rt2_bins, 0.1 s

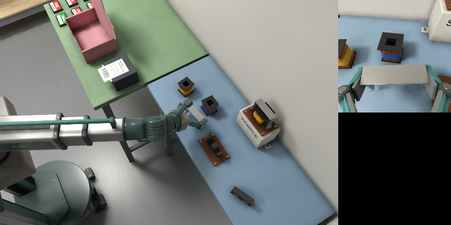R 787 -250 69, 82 15 -56, 18 -98 0, 85. Camera 477 -678 1060, 20 43 -88, 87 -49 -4

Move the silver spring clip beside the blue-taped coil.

0 128 128 126 128 128 128 56
